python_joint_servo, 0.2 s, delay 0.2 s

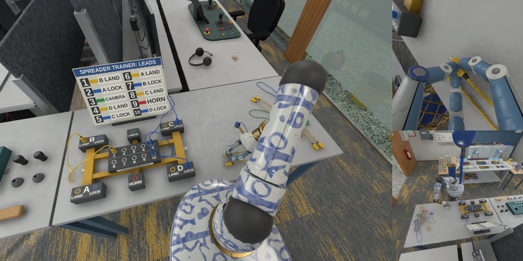R joints 39 52 -5 111 40 61 11, 361 -107 836, -1 71 -70, 2 -70 -71, 5, tips 0 -7 144, 12 4 146, -12 3 146. Torso joints 569. Base. Camera 11 134 1583, 56 -13 -81, -23 -97 0
arm.servo_j([0.686, 0.899, -0.082, 1.941, 0.703, 1.056, 0.198])
arm.gripper.move(0.005)
arm.move_thumb(0.000, -0.007, 0.144)
arm.move_index(0.012, 0.004, 0.146)
arm.move_middle(-0.012, 0.003, 0.146)
torso.move(0.569)
base.move(0.000, 0.000, 0.000)

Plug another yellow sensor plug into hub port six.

arm.servo_j([0.679, 0.830, -0.092, 1.963, 0.684, 1.099, 0.229])
arm.gripper.move(0.000)
arm.move_thumb(0.000, -0.002, 0.141)
arm.move_index(-0.005, -0.002, 0.137)
arm.move_middle(0.005, -0.002, 0.137)
